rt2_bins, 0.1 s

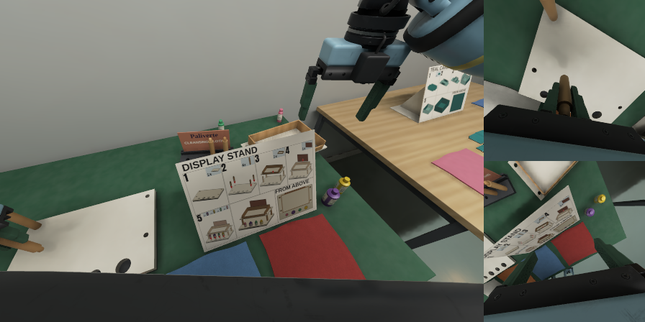R 458 -177 1193, 0 0 -100, 0 -100 0, 110. L 268 565 947, 0 0 -100, 56 -83 1, 21. Base. Camera 161 2 1372, 67 1 -74, 2 -100 0

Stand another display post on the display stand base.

0 128 128 128 128 128 128 0 117 138 127 128 129 131 255 128 128 128
